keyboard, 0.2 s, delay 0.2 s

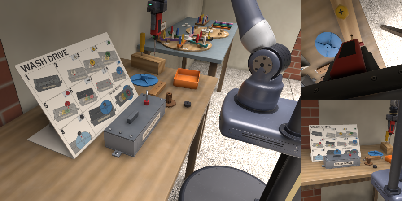R 38 249 1159, -1 100 2, 57 -1 82, 42. Base. Camera 493, 2 51 86, 100 -4 0

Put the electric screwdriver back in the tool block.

> f20 x10
